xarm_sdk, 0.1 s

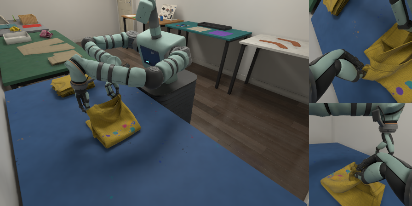R 481 162 133, 0 66 -75, 93 27 25, 0, tips 14 39 102, 19 49 106, 4 45 105. L 632 171 130, 0 49 -87, -20 85 48, 0, tips 11 -37 102, 17 -45 105, 3 -45 104. Base. Camera 785 815 582, -53 -63 -57, -77 64 0
right.set_servo_cartesian([480.5, 161.6, 132.6, 161.9, -37.9, 117.8])
right.set_gripper_position(0)
right.move_thumb(13.9, 38.5, 102.3)
right.move_index(19.0, 48.8, 105.6)
right.move_middle(3.8, 45.2, 104.6)
left.set_servo_cartesian([631.9, 171.3, 130.0, 151.2, 5.8, -169.9])
left.set_gripper_position(0)
left.move_thumb(11.0, -37.0, 102.1)
left.move_index(17.1, -45.4, 104.8)
left.move_middle(2.8, -44.7, 104.2)
base.move(0.0, 0.0, 0.0)

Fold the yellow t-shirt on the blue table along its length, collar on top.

right.set_servo_cartesian([480.4, 155.1, 133.0, 161.4, -38.0, 118.1])
right.move_thumb(16.1, 61.7, 89.1)
right.move_index(16.8, 28.6, 96.1)
right.move_middle(4.2, 36.1, 99.5)
left.set_servo_cartesian([631.4, 166.5, 131.3, 150.7, 6.0, -170.0])
left.move_thumb(15.9, -60.3, 89.2)
left.move_index(16.5, -27.0, 95.4)
left.move_middle(4.4, -36.7, 99.9)
base.move(0.1, 0.0, 0.0)
